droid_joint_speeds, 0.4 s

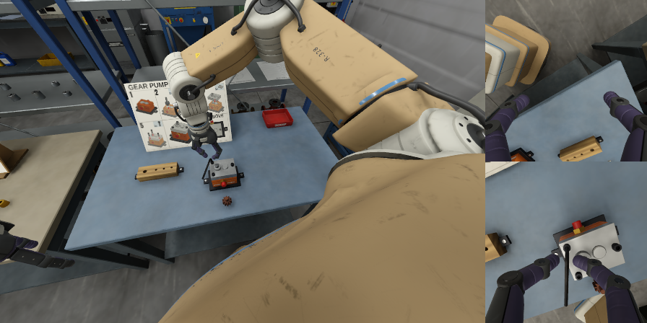R joints 109 14 -127 88 -62 15 -53, 445 -211 137, 5 -7 -100, -82 -58 0, 16, tips 0 -17 146, 0 16 147. L joints 114 29 -116 102 -71 17 12, 401 236 191, 1 -2 -100, 86 50 0, 97, tips 0 57 146, 0 -56 146. Torso joints 598. Base. Head -41 52. Camera 74 -49 600, 46 -41 -79, -66 -75 0

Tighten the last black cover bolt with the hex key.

[-0.09, 0.00, -0.03, -0.03, 0.06, -0.07, -0.04, 0.87, 0.000, 0.000, 0.000, 0.000, 0.000, 0.000, 0.00, 0.00, 0.00, 0.00, 0.00, 0.00, 0.00, 0.23, 0.000, 0.000, 0.000, 0.000, 0.000, 0.000, 0.000, 0.000, 0.000, 0.000, 0.00, 0.00]
